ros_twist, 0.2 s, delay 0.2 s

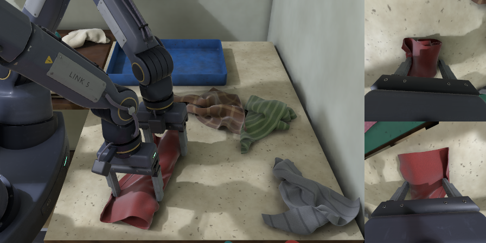R 383 -97 20, 12 -3 -99, -96 23 -12, 88. L 441 46 20, 12 -3 -99, 96 -24 13, 72. Base. Camera 483 -653 611, -1 81 -59, 100 1 0

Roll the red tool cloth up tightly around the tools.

right_twist: {linear: {x: 0.007, y: -0.009, z: 0.016}, angular: {x: 0.17, y: 0.25, z: -0.03}}
right_gripper: {position: 0.083}
left_twist: {linear: {x: 0.003, y: -0.001, z: 0.012}, angular: {x: 0.03, y: 0.29, z: 0.00}}
left_gripper: {position: 0.068}
cmd_vel: {linear: {x: 0.000, y: 0.000}, angular: {z: 0.00}}
